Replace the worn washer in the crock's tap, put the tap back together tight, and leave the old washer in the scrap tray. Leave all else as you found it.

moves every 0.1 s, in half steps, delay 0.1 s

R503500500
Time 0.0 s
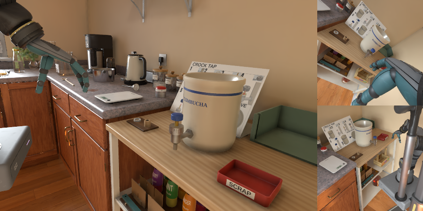C516 R443525368500600500594500535080t513490603i520589604m505590605e344474372

hold
Ri501500500
R502500499m501500500
Ri502500500m502500500
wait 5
B503497500
B510488500
B520476500
B529464500
B535457500
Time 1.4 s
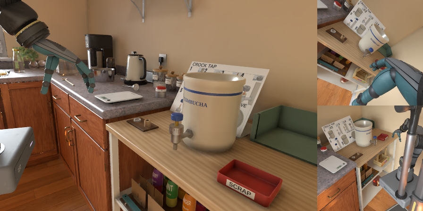C516 R450524364500600500594500535080t513490603i520589604m505590605e349474370

B539452500
B539452500
B537455500
B531462501
B523472501
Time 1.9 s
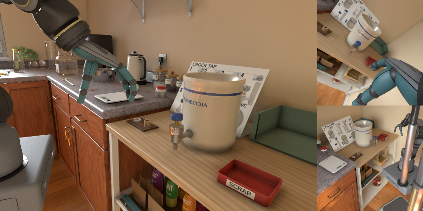C516 R476525348500600500594500535080t513490603i520589604m505590605e374474355

B513484500
hold
hold
hold
hold
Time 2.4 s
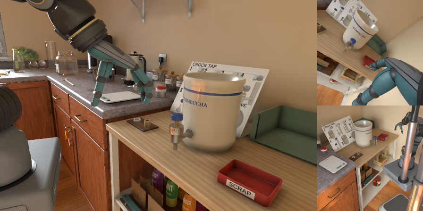C516 R482524345500600500594500535080t513490603i520589604m505590605e383474350

hold
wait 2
R504500502
R517500512498504504500
R540502533495508506500e535488493
R567504562493512508500e560480490
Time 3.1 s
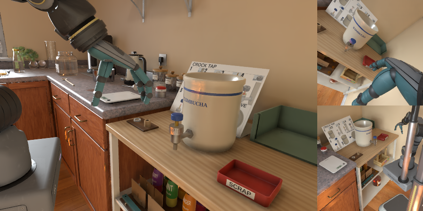C516 R483524345500600500594500535080t513490603i520589604m505590605e383474350

R592506598492514506500e583476490
R604508637494514502500e600476502
R601512667499512496500e604482514
R585514682504508492500e595490523
R560514668508504491500
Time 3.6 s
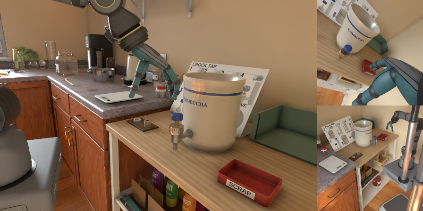C516 R500526367496600495597506525080t513490603i520589604m505590605e400470350

R537510628510500493500
R518506574506500495500
R509502531
hold
hold
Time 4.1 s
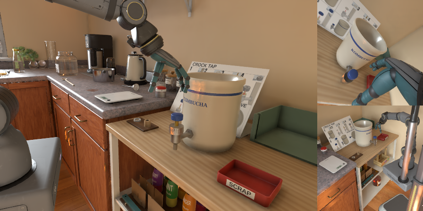C516 R508528391500600500597501523080t513490603i520589604m505590605e411469354

hold
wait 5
R512506506t500503501i500494501m500496500
R522514516t500509501i500488501m500491500
R538528527t500511501i500486501m500488500
R543542533t500512500i500489500m500488500
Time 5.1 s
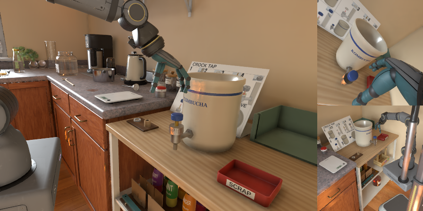C516 R509529392500600500597500523078t513493604i520582605m505585605e413469355

R539556528t500511500i500491500m500488500
R528568521t500505500i500496500m500495500
R516576511t500506500i500497500m500495500
R508578504502502499500t500506500i500498500
R503568500t501522497i499490499m500490498
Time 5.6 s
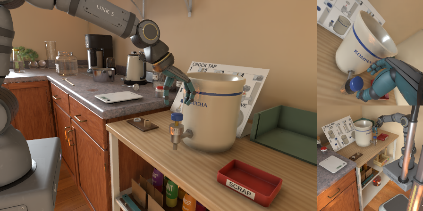C516 R516540398500600500597500524051t513507605i520570606m505571605e423471359

R502552499t500501500i500499500m500499500
R500530500
Rt500492501
Rt500496500m500501500
Rt500499500i500501500
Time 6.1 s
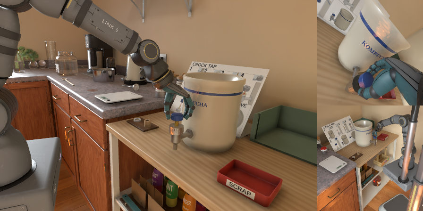C516 R516551398500600500597500523044t513511605i520567606m505568605e426472361

hold
Rt500503500i500497500m500497500
Rt500505500i500495500m500495500
Rt500505500i500495500m500495500
Rt500505500i500494500m500495500
Rt500505500i500494500m500495500
